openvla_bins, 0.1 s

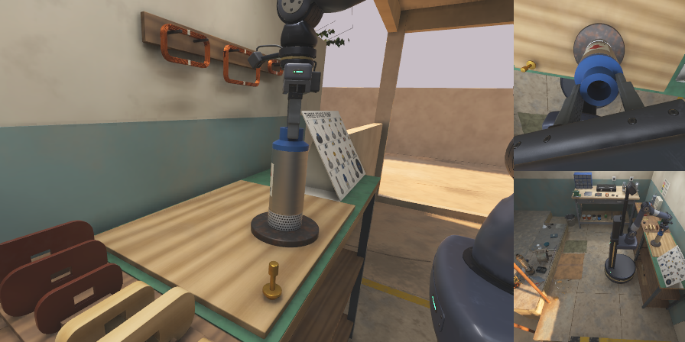R 71 -81 531, -3 97 25, 7 -24 97, 47. Base. Camera 281, 4 -97 -25

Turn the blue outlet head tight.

128 128 128 128 128 128 135 128 128 128
